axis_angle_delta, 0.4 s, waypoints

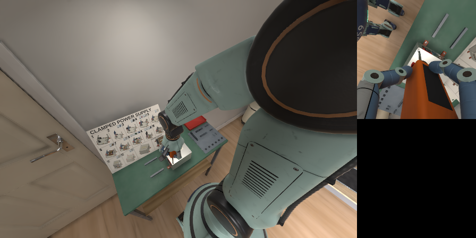R 278 27 225, 1 1 -100, 100 0 1, 33, tips 0 -15 145, 26 15 145, -25 14 145. Base. Camera 34 165 769, 56 -39 -73, -57 -82 0

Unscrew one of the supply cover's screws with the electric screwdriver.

position: 0.1 0.0 -0.7; rotation: -0.05 -0.99 0.10 0.1; gripper: 1.8; thumb: 0.0 1.7 -0.9; index: -4.0 -1.7 -2.6; middle: 4.1 -1.6 -2.7
base: 0.0 0.0 0.0
